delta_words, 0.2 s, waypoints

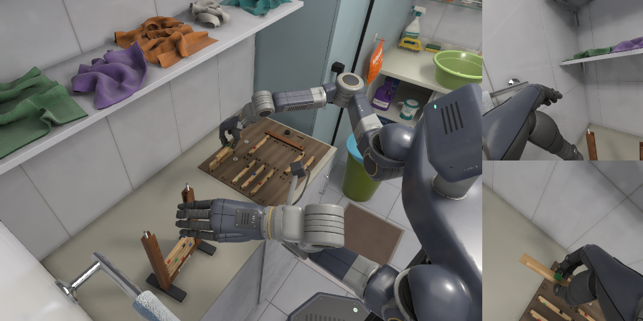R -39 780 873, -3 100 -5, -85 0 52, 10, tips 15 34 125, 24 59 125, 7 59 125, -10 42 56, -22 42 51. L -65 532 380, -55 71 44, 83 52 20, 96, tips 15 12 123, 21 -106 124, 4 -106 125, -13 -107 122, -28 -104 102. Base. Camera 1852, 0 70 71, 100 0 0

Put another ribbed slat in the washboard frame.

R left 19 up 29 near 40 ccw 1 close 10t501512497i499495498m500495498r500500500l501500500 L right 0 tipaway 0 B500500500
